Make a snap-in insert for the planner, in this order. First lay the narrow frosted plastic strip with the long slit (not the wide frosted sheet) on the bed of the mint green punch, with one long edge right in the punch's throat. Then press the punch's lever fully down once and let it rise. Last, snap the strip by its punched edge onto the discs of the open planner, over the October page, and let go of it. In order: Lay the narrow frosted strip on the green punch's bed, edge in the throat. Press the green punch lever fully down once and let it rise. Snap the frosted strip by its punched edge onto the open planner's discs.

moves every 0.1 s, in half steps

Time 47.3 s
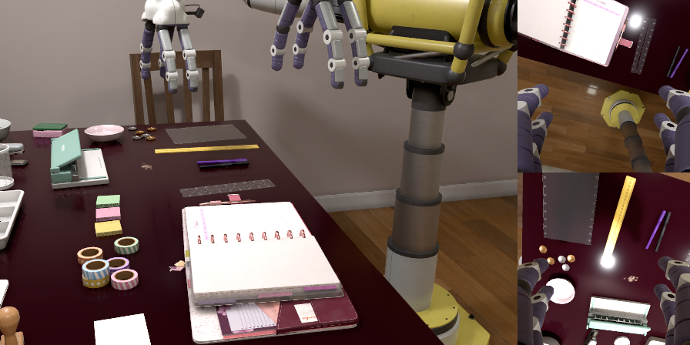C520 R436576661500600500548500412202t529383735i529616735m471616735r471384735e450508778 L532551561500600500452500588202t529617735i529383734m471383734r471617734e641478516

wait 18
R501500498t500501500i500499500m500499500r500501500 L501502498t500499500i500501500m500501500r500499500
R505502491t500512500i500488500m500488500r500512500 L504506493500494500500t500488500i500512500m500512500r500488500
R508504484 L507514486500488500500i500512500m500512500r500488500
R515508476500502500500t500510499i500490499m500490499r500511499 L512522477500482500500t500490500i500511500m500511500r500489500
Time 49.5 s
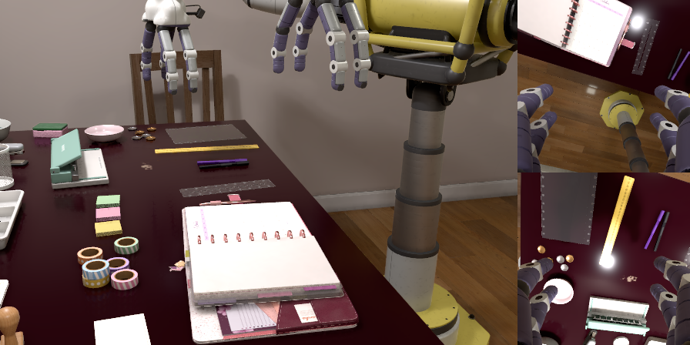C520 R437576660500600500548500412186t529394735i529606735m471606735r471394735e450508776 L533553559500600500448500586187t529607735i529394735m471394735r471606735e642478515

R519510469t500506499i500490499m500490499r500510499 L517528473503480499500t500494500i500511500m500511500r500489500
R522512462500502500500t500505500i500489500m500489500r500511500 L519530469503478499500t500495500i500511500m500511500r500489500
R525512457500502500500t500506500i500488500m500488500r500512500 L519530467502476501500t500494500i500511500m500511500r500489500
R526512455500502500500t500508500i500488500m500488500r500512500 L519528469500476500500t500493500i500511500m500511500r500489500
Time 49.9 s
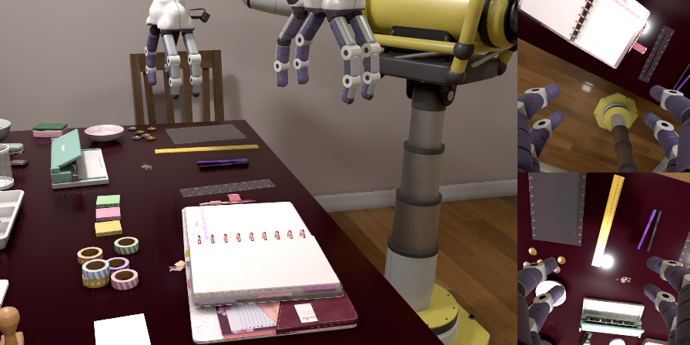C520 R442579652500600500546500411166t529402734i529593735m471593735r471407735e449508769 L536559553500600501435499576166t529599735i529407735m471407735r471593735e647481511

R526512455500502500500t500508500i500488500m500488500r500512500 L519528469500476500500t500492500i500511500m500511500r500489500
R526512455t500508500i500488500m500488500r500512500 L517530468501478498500t500492500i500511500m500511500r500489500
R525514457498502499500t500508500i500488500m500488500r500512500 L519530469501478498500t500492500i500511500m500511500r500489500
R526514455t500509500i500488500m500488500r500512500 L519530469500476500500t500491500i500511500m500511500r500488500e526508489
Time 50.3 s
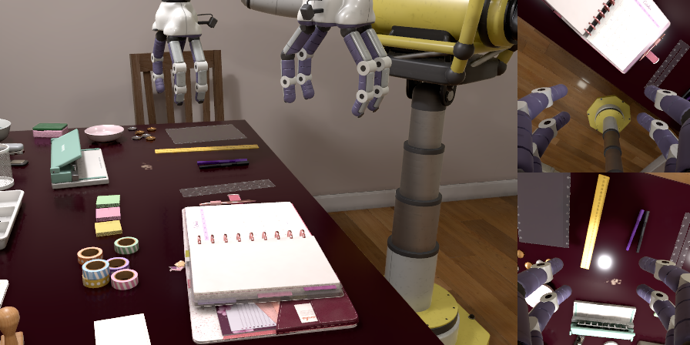C520 R446581644500600501545501411143t529411734i529579734m471579734r471421734e448509760 L540564547501600502424500565145t529589735i529419735m471419735r471581735e652484508

R525512457498502499500t500510500i500488500m500488500r500512500e502496462 L518528471500476500500t500491500i500512500m500512500r500488500e526506489
R528514456500502500500t500510500i500488500m500488500r500512500 L519528469500476500500t500491500i500512500m500512500r500488500e526508489
R526512455499502502500t500510500i500488500m500488500r500512500 L517530468502478501500t500490500i500512500m500512500r500488500e524512488
R526512455497502501500t500510500i500488500m500488500r500512500 L519530469503478499500t500490500i500512500m500512500r500488500
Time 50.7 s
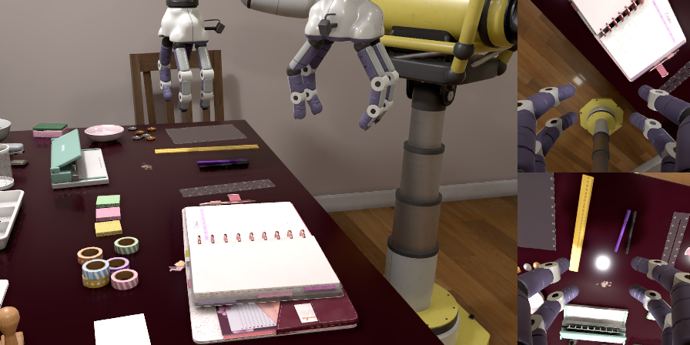C520 R453584634500600501543501410111t529426734i529563734m471563734r471438734e449508751 L544571540500600502413499549115t529576735i529435735m471435735r471564735e657486506

R526512455497502501500t500511500i500488500m500488500r500512500 L520530467501476498500t500490500i500512500m500512500r500488500
R525514457498504499500t500512500i500488496m500488496r500512496 L519528469500476500500t500489500i500512500m500512500r500488500
R525514457t500512500i500488489m500488489r500512489 L518528471500478500500t500489500i500512493m500512493r500488492
R525512457498502499500t500512500i500487481m500487481r500513480 L519530469500476500500t500488500i500512485m500512485r500488485
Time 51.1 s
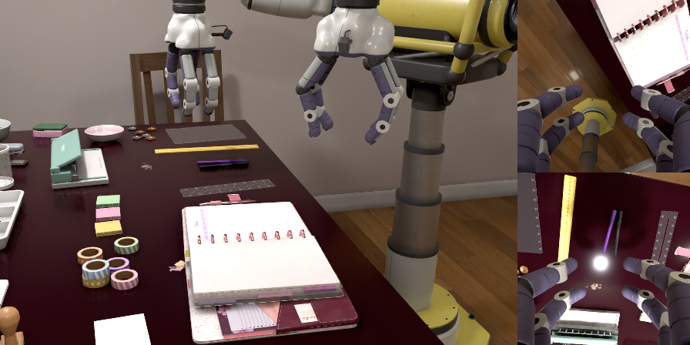C520 R458587625500600501541500409080t529441734i529546729m471546729r471454729e449509742 L548577534500600503406499533085t529562735i529451733m471451733r471549733e662489504

R527512453499502502500t500512498i500495490m500495490r500505490 L517530468500476500500t500488500i500512478m500512478r500488478
R524512454t500512490i500497490m500497490r500503490 L519530467500476500500t500488493i500504490m500504490r500496490
R526512455498502499500t500511485i500498493m500498493r500502494 L519528469500478500500t500488484i500503491m500503491r500497491
R526514455498502499500t500510481r500502494 L518530471500478500500t500489481r500499496
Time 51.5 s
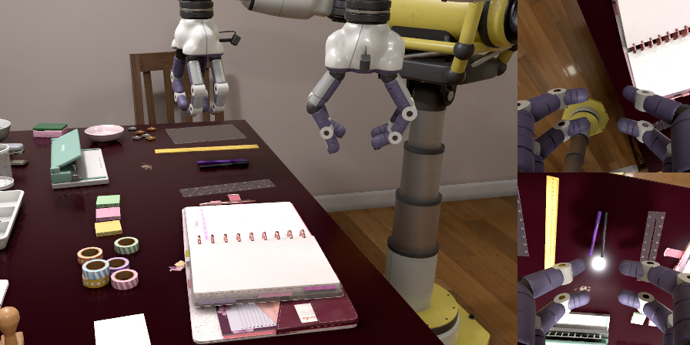C520 R463589616500600501540501408058t529455728i529539715m471539715r471462715e451510732 L551583528500600504402500518060t529547730i529462715m471462715r471538715e667493502

R525514457t500504491 L518530471500478500500t500491490i500503497m500503497r500497497e522510493
R528514456499502502500t500502494r500500499 L519530469500476500500t500493502i500509496m500509496r500491496e523508494
R525512457497504501500t500502499i500498499m500498499r500502499 L519528467500476500500t500500502i500499500m500499500r500501500e523508494
R524514458t500503502i500493497m500493497r500507497 L519528469500476500500t500500493i500498500m500498500r500502500
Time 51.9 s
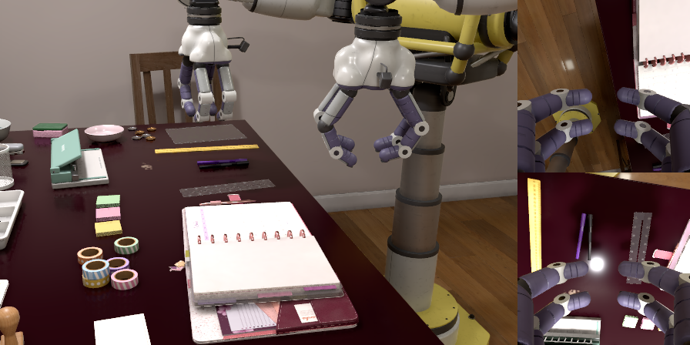C520 R468592607500600501538501407049t529462714i529537711m471537711r471463711e453511722 L555589522500600505400500501042t529535720i529468709m471468709r471532709e672495500

R525514457498502499500t500500499i500500499m500500499r500499500 L516528470500478500500t500502492i500495501m500495501r500505501
R525514457t500499497i500502501m500502501r500498501 L516524474500480500500t500500494
R524514458499502502500t500499496e514498460 L512518481500486500500
R523518460e518476462 L506510492500492500500
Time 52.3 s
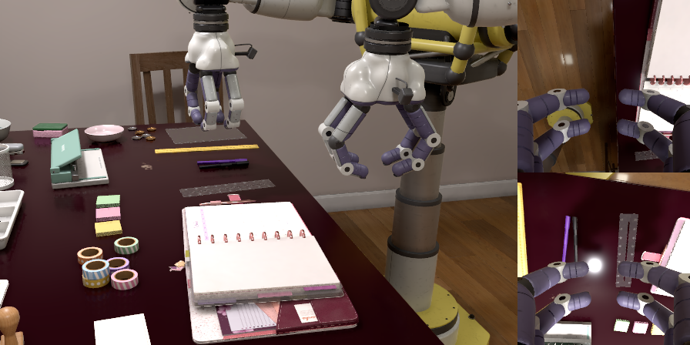C520 R474595597500600501536501407047t529463711i529536710m471536710r471464711e456512713 L559595515499600505401500484048t529537711i529463710m471463710r471536710e676497499

R523518460497502501500e523444465 L502504496
R522518462e527434467
R520518466498502499500e528446465
R517524468498502499500e525462466
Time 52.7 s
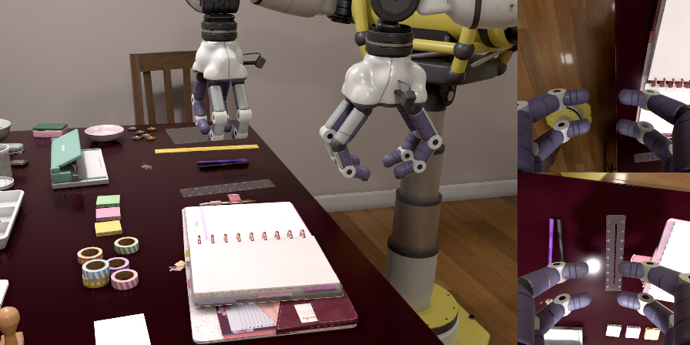C520 R479600589500600501535501406047t529463711i529536711m471536711r471464711e462501704 L559595515500600505401500483048t529536711i529463710m471463710r471537710e676498499

R514526469497502501500e522470471
R513530475497502501500e518482475
R511534483e513492480
R506538489e507500488
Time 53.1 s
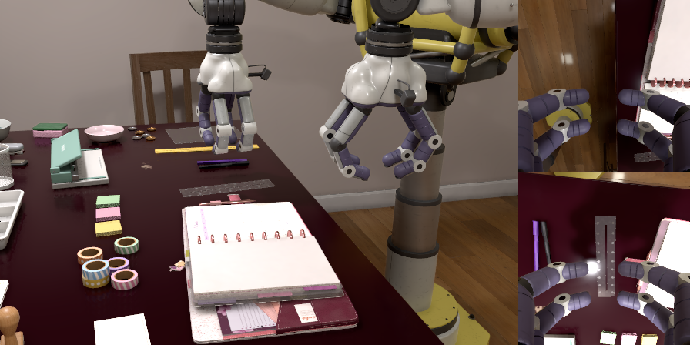C520 R481605584500600501533501406047t529463711i529536711m471536711r471464711e466497697 L559595515500600505401500483048t529536711i529463710m471463710r471537710e676497499

R501538498e502502496
R502536501e499508497
R502534501e498510499
R500526500e499508497
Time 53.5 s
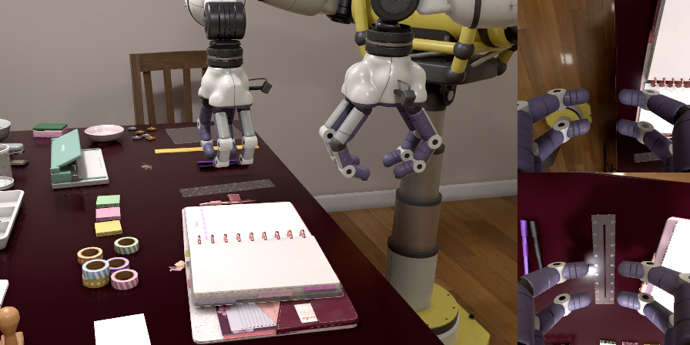C520 R482614583500600500533500406047t529463711i529536711m471536711r471464711e467498695 L559595515499600505401500483048t529536711i529463710m471463710r471537710e676497499

R499520502e500502500
hold
hold
hold
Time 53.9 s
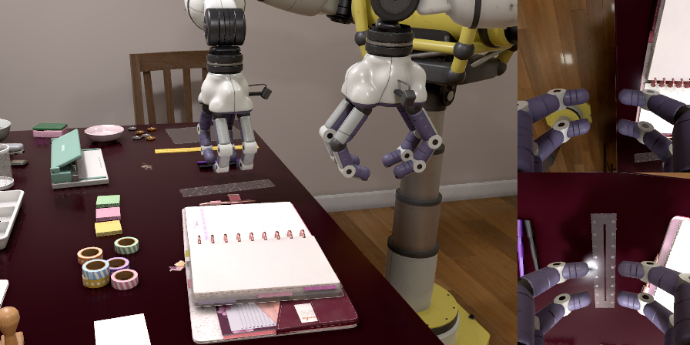C520 R482616583500600500534500406047t529463711i529536711m471536711r471464711e467499695 L559595515499600505401500483048t529536711i529463710m471463710r471537710e676497499

R500500500
R500504500
R501520498
R501540498
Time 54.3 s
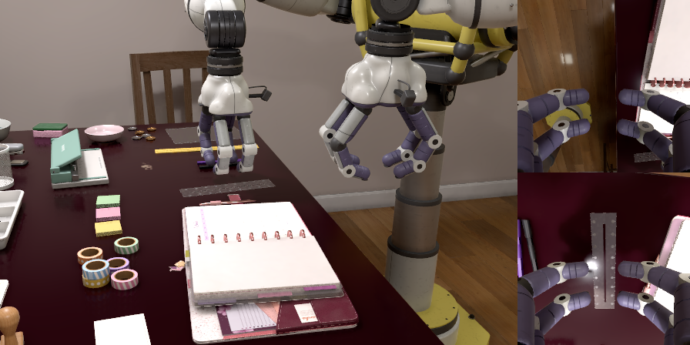C520 R482619583500600500534500406047t529463711i529536711m471536711r471464711e467500695 L559595515499600505401500483048t529536711i529463710m471463710r471537710e676497499

R501556498e503520486
R500558500e504514488
R500544500
R500528500
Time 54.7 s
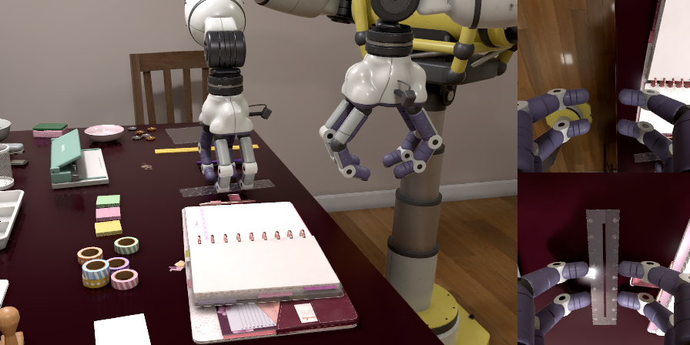C520 R482630583500600500534500406047t529463711i529536711m471536711r471464711e468504692 L559595515499600505401500483048t529536711i529463710m471463710r471537710e676497499

R498516499
R500512500
hold
Ri500501500m500501500
Rr500499500
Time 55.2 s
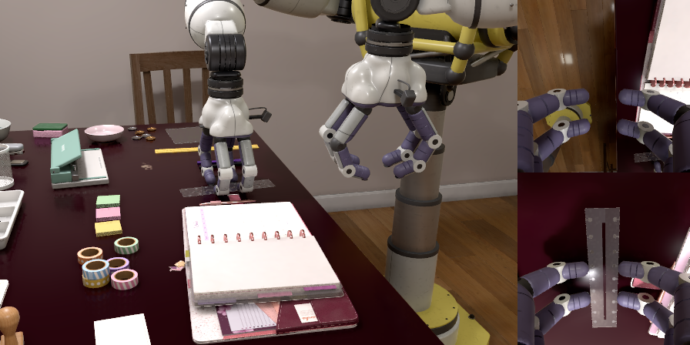C520 R482631583500600500533500406047t529463710i529536710m471536710r471464710e467505692 L559595515499600505401500483048t529536711i529463710m471463710r471537710e676497499

hold
Ri500501501m500501501r500499501
R500508500
R500510500t500505500i500496501m500496501r500504501
hold
R500512500i500496500m500495500r500504500
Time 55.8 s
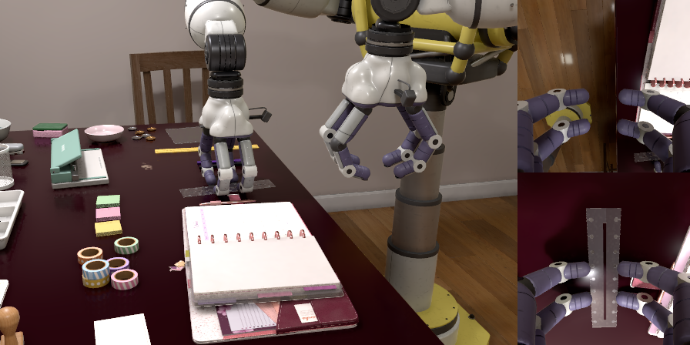C520 R482631582500600500533500406043t529466710i529535710m471534710r471466710e467505692 L559595515499600505401500483048t529536711i529463710m471463710r471537710e676497499

Rt500499500i500501500m500501500r500500501
Rt500501499i500497499m500497499r500502499
Rt500502499i500495499m500495499r500504499
Rm500495499
hold
Ri500496499
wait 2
R499498502
R499482502
R500452500
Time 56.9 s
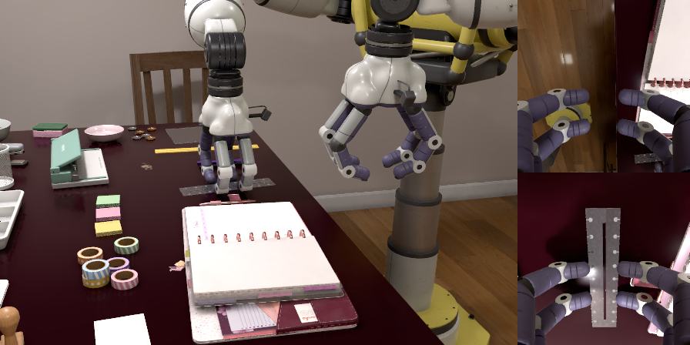C520 R482629583500600500533500406043t529465710i529534710m471534710r471466711e467504692 L559595515499600505401500483048t529536711i529463710m471463710r471537710e676498499

R497424501502498501500
R480416512503488506500
R456424524507474513500
R432448539510458519500
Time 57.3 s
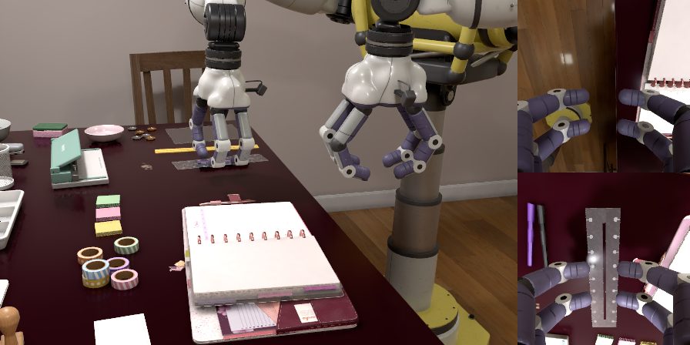C520 R475612586493600502545505411043t529465710i529534710m471534710r471466711e468495696 L559595515499600505401500483048t529536711i529463710m471463710r471537710e676498499

R417470546515448524500e502462517
R410488550516446526500
R407494553516446529500
R406498554516446529500
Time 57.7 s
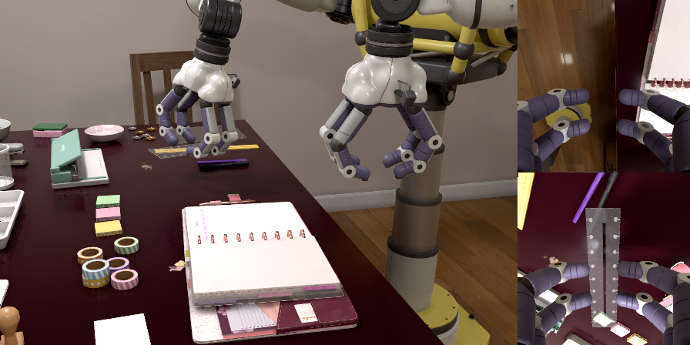C520 R458610595476597505571521433043t529465710i529534710m471534710r471466711e467488702 L559595515499600505401500483048t529536711i529463710m471463710r471537710e676497499

R408498553515444528500
R405498556514444530500e489468551
R407496557514444530500e485474558
R408496555514444530500e469504576
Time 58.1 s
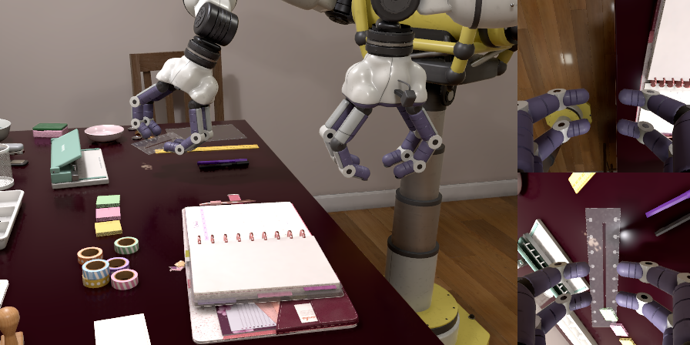C520 R436608607454589498586544474043t529465710i529534710m471534710r471466711e464483713 L559595515499600505401500483048t529536711i529463710m471463710r471537710e676498499

R408498555515446528500e456534592
R404502558513446527500e454546605
R402502557512446529500r500505498e456552617
R401508543509452525500e466548604
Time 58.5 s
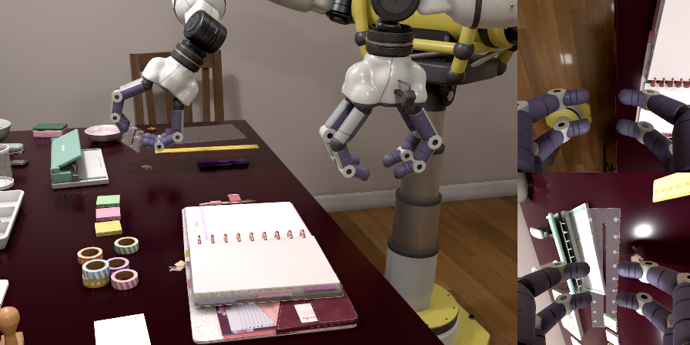C520 R418608617442581487580559508043t529465710i529534710m471534710r471466711e455491734 L559595515499600505401500483048t529536711i529463710m471463710r471537710e676498499

R404522528508462520500e470564582
R417528508504480514500e479560543
R440532498e489542512 L500502500
R471518491498500504500e497520494
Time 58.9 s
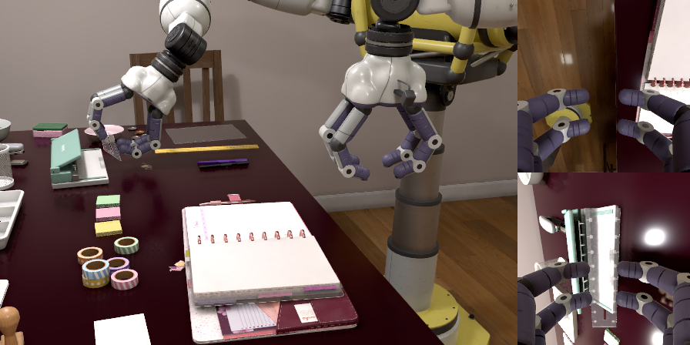C520 R400613619438576480572565525043t529465710i529534710m471534711r471466711e450501744 L559595515499600505401500483048t529536711i529463710m471463710r471537710e676498499

R491506495
hold
hold
hold
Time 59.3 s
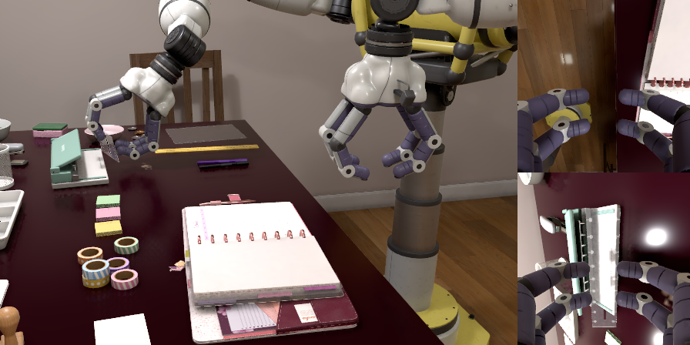C520 R400613619438575480572566524043t529465710i529534710m471534711r471466711e450502743 L559595515499600505401500483048t529536711i529463710m471463710r471537710e676498499

R500500500
R494504499 L500500500
R485512494
R478520491
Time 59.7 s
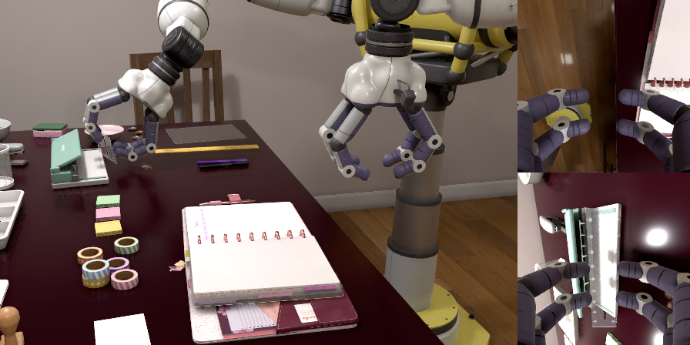C520 R398614618437575480571566524043t529465710i529534710m471534711r471466711e450503743 L559595515499600505401500483048t529536711i529463710m471463710r471537710e676498499

R476520490
R478518491
R478518491498500499500
R483516493
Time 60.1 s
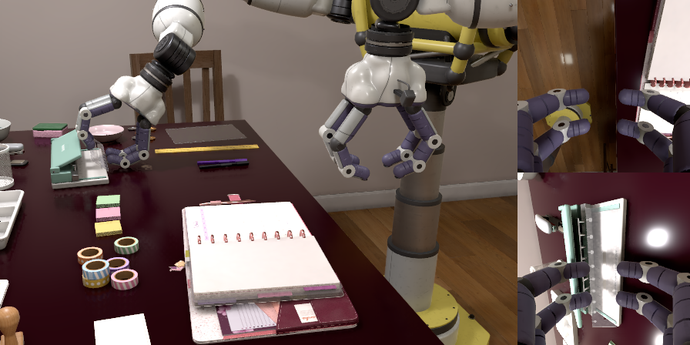C520 R393619616438576480572565524043t529465710i529534710m471534711r471466711e450506740 L559595515499600505401500483048t529536711i529463710m471463710r471537710e676498499

R490508497
hold
hold
hold
R500500500t500501500i500498500m500498500r500503499
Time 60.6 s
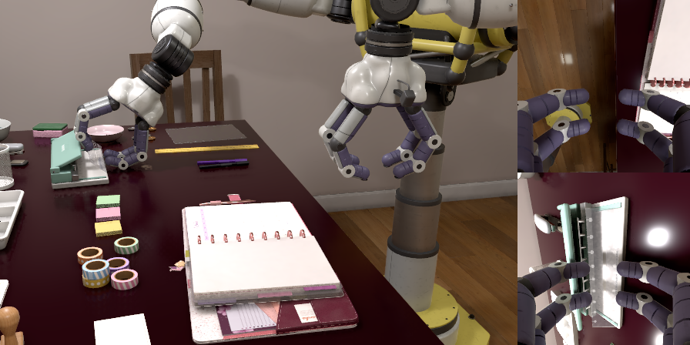C520 R392620616438576480572565524043t529465711i529534710m471534711r471466711e450507740 L559595515499600505401500483048t529536711i529463710m471463710r471537710e676498499

Rt500500499i500499500m500499500r500501500
Rt500498500i500502500m500502500r500498500
Rt500497500i500503500r500497500
Ri500502500m500503500
Rt500499500i500501500
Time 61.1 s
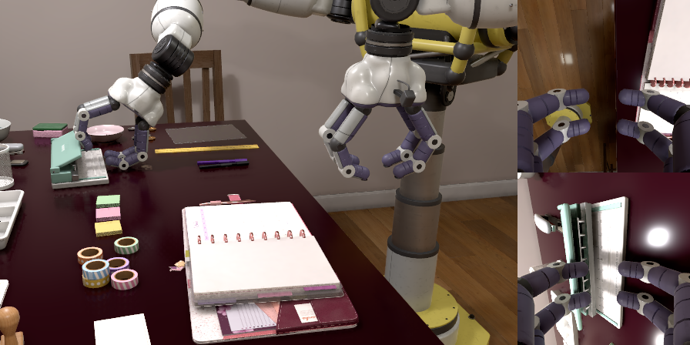C520 R392620616438576480572565524047t529463710i529536711m471535711r471464711e450507740 L559595515499600505401500483048t529536711i529463710m471463710r471537710e676498499

hold
hold
R520486506e502484505
R536472512502496501500e502472517
R546466515511480497500e503464533
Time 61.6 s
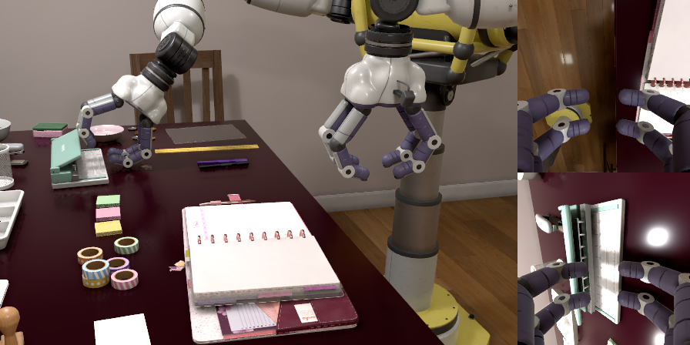C520 R396617617438575479571566524048t529463710i529536711m471537711r471463711e450504742 L559595515499600505401500483048t529536711i529463710m471463710r471537710e676497499

R541478517521462491500e503466542
R525494513526448489500e504466540
R511504508529444488500e507462526
R504508505530444486500e506472510
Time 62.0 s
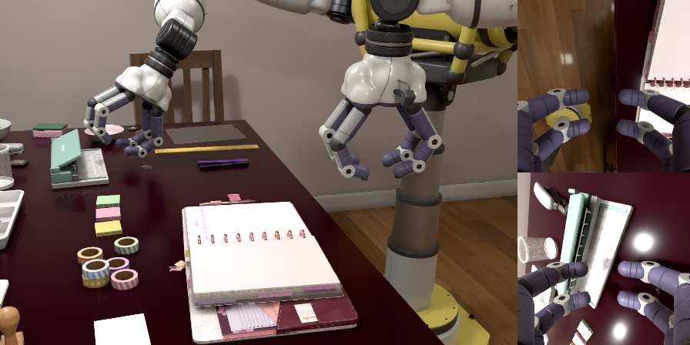C520 R403615619450583474560555558048t529463710i529537711m471537711r471463711e451497749 L559595515499600505401500483048t529536711i529463710m471463710r471537710e676497499

R501508503528444485500e503486506
R500508504527446487500
R500506504526446489500
R502508501526446489500e494528486
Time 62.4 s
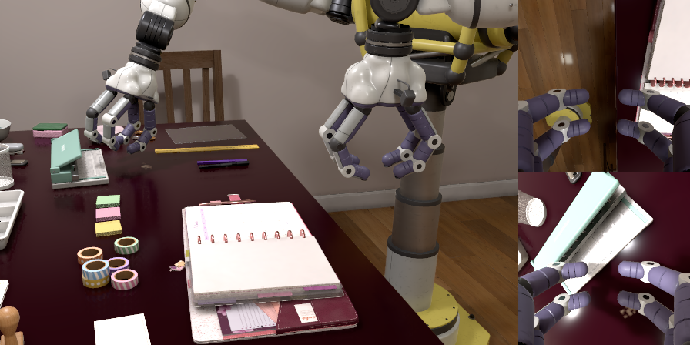C520 R404617620468592476534535587048t529463710i529537711m471537711r471463711e451496748 L559595515499600505401500483048t529536711i529463710m471463710r471537710e676498499

R502510501529446488500e490554485
R502514501531444489500e492556469
R502514501531440489500
R503514499532436487500
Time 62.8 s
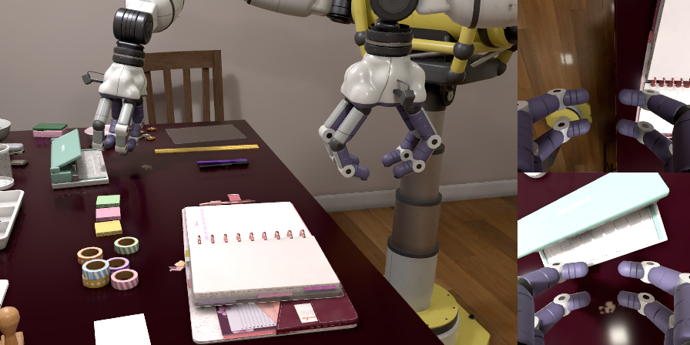C520 R405620621485598486496513599048t529463710i529537711m471537711r471463711e450506742 L559595515500600505401500483048t529536711i529463710m471463710r471537710e676498499

R495518497528448481500
R483526493522470475500
R483524493516486479500
R493514496507496490500
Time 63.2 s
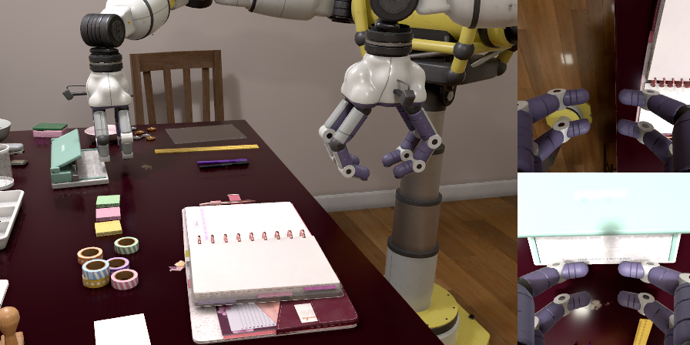C520 R404623621502600499470502595048t529463710i529537711m471537711r471463711e452515724 L559595515500600505401500483048t529536711i529463710m471463710r471537710e676497499

hold
hold
R497502501501500503500
hold
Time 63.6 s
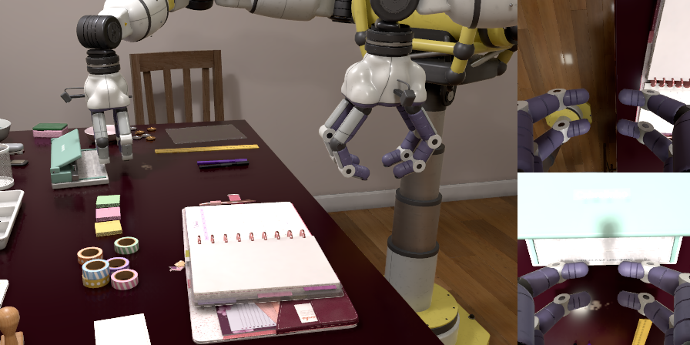C520 R404624621504600501469501595048t529463710i529537711m471537711r471463711e452515723 L559595515499600505401500483048t529536711i529463710m471463710r471537710e676498499

hold
R500506500
R497514501502500501500 L500500500
R497516501
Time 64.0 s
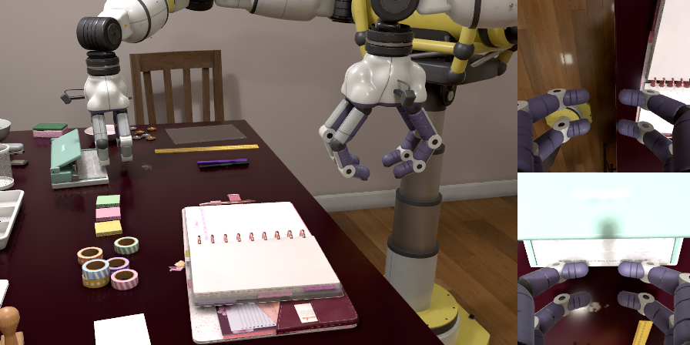C520 R403626621503600501469500595048t529463710i529537711m471537711r471463711e452516723 L559595515499600505401500483048t529536711i529463710m471463710r471537710e676498499

R500510500
R502506501
Ri500501501
Rt500501501
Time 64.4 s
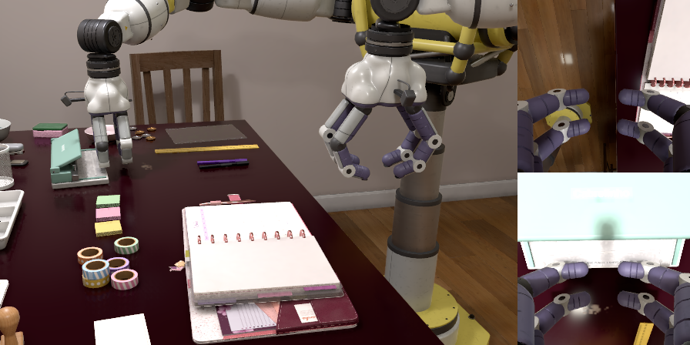C520 R403626621503600502469499595048t529463710i529536710m471537711r471463711e452516722 L559595515499600505401500483048t529536711i529463710m471463710r471537710e676498499

hold
R497506501
R488506498500500500500i500501501
R477506492
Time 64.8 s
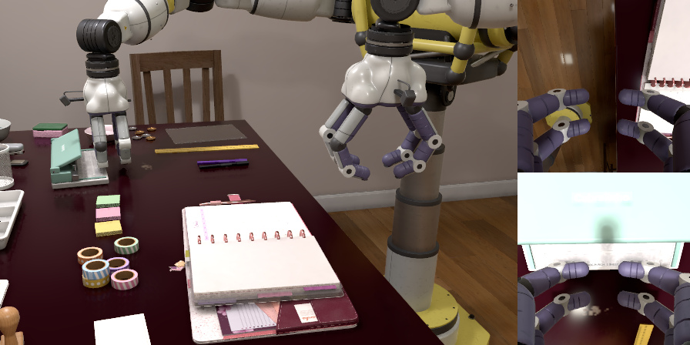C520 R402626620502600501469500595047t529464711i529537710m471537711r471463711e453516722 L559595515499600505401500483048t529536711i529463710m471463710r471537710e676498499

R471506491500500500500
R471506491499500502500t500499501
R474508493498500508500
R480508494496502512500
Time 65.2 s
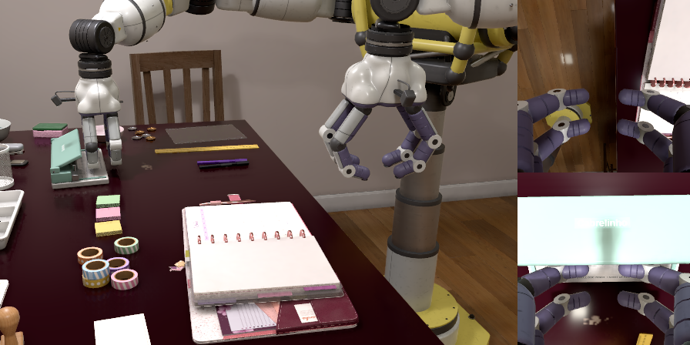C520 R396627618499600500469500595047t529464711i529537710m471537711r471463711e453518719 L559595515499600505401500483048t529536711i529463710m471463710r471537710e676498499

R486508497497502514500i500501502
R488508498497500514500
R488508496495498513500
R490508497495500513500i500502501
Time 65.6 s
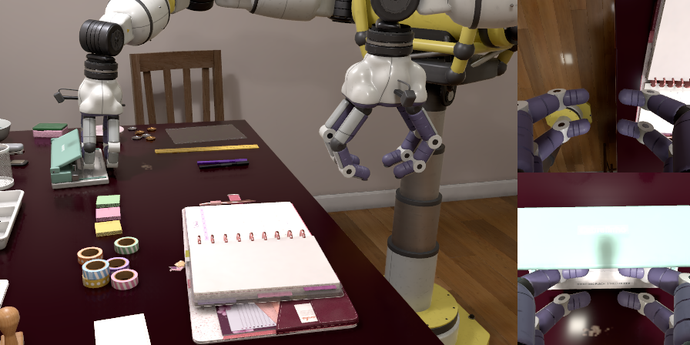C520 R394627617490599498469499595047t529464711i529536711m471537711r471463711e453515722 L559595515499600505401500483048t529536711i529463710m471463710r471537710e676498499

R493508501496500507500
R496506500t500499500
hold
hold
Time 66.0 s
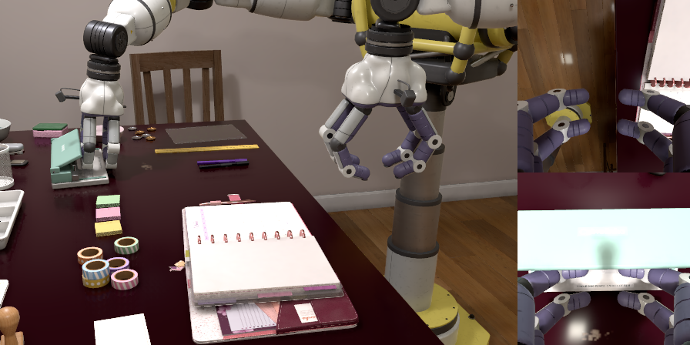C520 R393627617486599496469499595048t529463710i529536710m471537711r471463711e452515724 L559595515499600505401500483048t529536711i529463710m471463710r471537710e676498499

R502486501499500502500e501482507
R505466503497500505500t500499501
R508440502497500510500
R509428505496500512500t500501500i500499500
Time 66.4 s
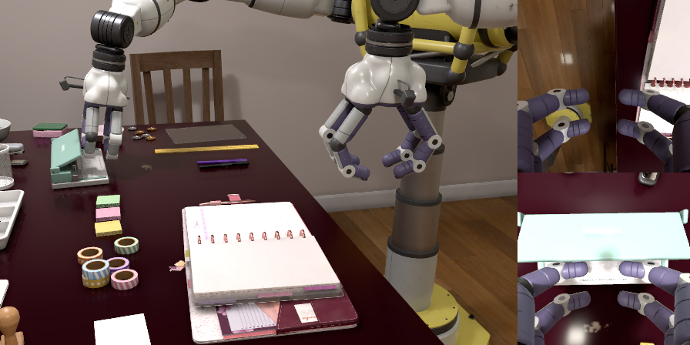C520 R394619618481598494469499595050t529462711i529538712m471537711r471463711e452509728 L559595515499600505401500483048t529536711i529463710m471463710r471537710e676498499

R506432501496500512500t500501499i500499499
R502446501497500510500
R498470499
R498490499
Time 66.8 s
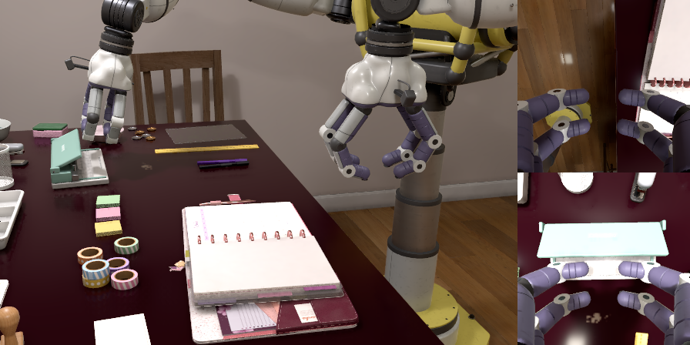C520 R394609618475596492469499595048t529464710i529537711m471537711r471463711e452501733 L559595515499600505401500483048t529536711i529463710m471463710r471537710e676498499

hold
hold
R481496492
R460498486498500499500
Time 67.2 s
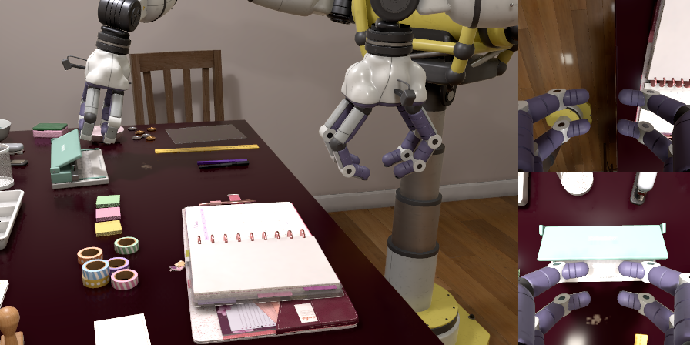C520 R391609617475597492469499595048t529464710i529537711m471537711r471463711e452502732 L559595515499600505401500483048t529536711i529463710m471463710r471537710e676498499

R457512487
R470530493
R488536496
R501534498
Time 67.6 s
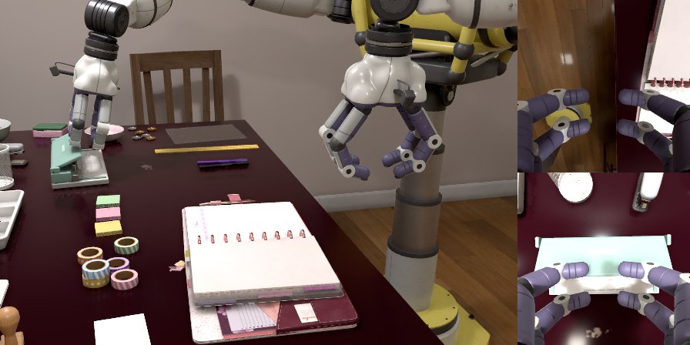C520 R386613615476597492469500595047t529464710i529536709m471537711r471463711e452507727 L559595515499600505401500483048t529536711i529463710m471463710r471537710e676498499

R508536502e498506499
R505538503t500499501i500501502
R504536502
R503538504t500498502i500502503
